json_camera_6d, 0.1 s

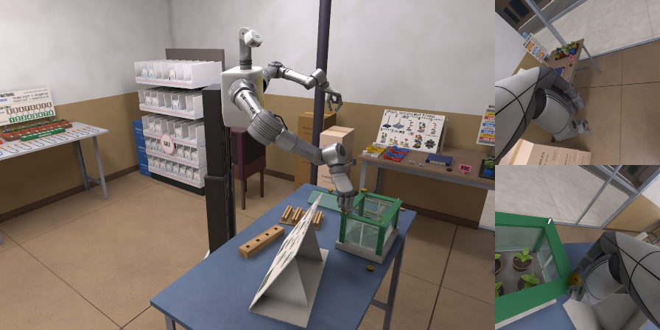R 392 180 1331, 4 93 38, 14 37 -92, 8, tips 16 32 134, 17 66 135, 7 47 74, -11 44 66. L 552 -359 2129, 2 93 37, -100 1 3, 18, tips 16 -34 134, 26 -68 135, 7 -68 135, -11 -44 71. Base. Camera 851, -2 -93 -37
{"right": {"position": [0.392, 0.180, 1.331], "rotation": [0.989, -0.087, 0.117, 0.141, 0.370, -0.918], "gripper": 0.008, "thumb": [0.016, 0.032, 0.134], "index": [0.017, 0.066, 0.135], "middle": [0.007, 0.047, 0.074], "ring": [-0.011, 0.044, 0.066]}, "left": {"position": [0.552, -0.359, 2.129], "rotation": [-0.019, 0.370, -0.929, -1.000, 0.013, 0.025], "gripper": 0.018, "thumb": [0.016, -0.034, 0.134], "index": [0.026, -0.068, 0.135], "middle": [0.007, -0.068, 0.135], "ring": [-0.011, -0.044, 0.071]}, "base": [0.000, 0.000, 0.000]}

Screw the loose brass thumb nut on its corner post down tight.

{"right": {"position": [0.392, 0.180, 1.332], "rotation": [0.970, 0.066, -0.232, -0.240, 0.373, -0.896], "gripper": 0.000, "thumb": [0.017, 0.052, 0.128], "index": [0.020, 0.048, 0.129], "middle": [0.007, 0.047, 0.071], "ring": [-0.011, 0.045, 0.064]}, "left": {"position": [0.552, -0.359, 2.128], "rotation": [-0.019, 0.369, -0.929, -1.000, 0.013, 0.025], "gripper": 0.018, "thumb": [0.016, -0.034, 0.134], "index": [0.026, -0.068, 0.135], "middle": [0.007, -0.068, 0.135], "ring": [-0.011, -0.044, 0.072]}, "base": [0.000, 0.000, 0.000]}
